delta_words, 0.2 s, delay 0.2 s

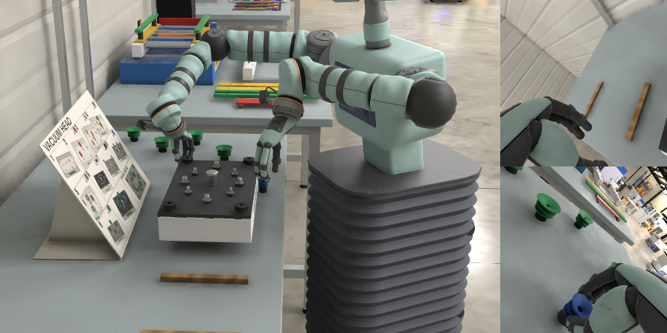R -189 713 1842, 0 100 0, 48 0 88, 15, tips 13 27 103, 19 55 105, 6 54 104. L 39 532 1318, 0 100 0, 47 0 88, 38, tips 13 -14 105, 20 -65 106, 5 -65 105. Base. Camera 750, 0 37 93, 100 0 0

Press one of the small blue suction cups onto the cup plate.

R right 11 up 54 near 20 cw 3 close 12t500502500i500498500m499498500 L right 0 close 1t500500500i500500500m500499500 B500500500
